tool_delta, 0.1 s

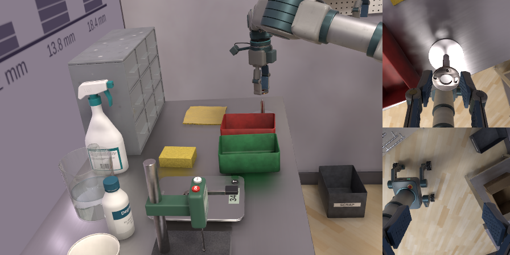R 576 329 1405, 0 100 0, 60 0 80, 96. L 185 463 1179, 1 100 0, 60 -1 80, 40. Base. Camera 574, -4 44 89, 99 10 0

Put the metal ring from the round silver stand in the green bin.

R500500500500500500500 L498495500500500500490 B500500500
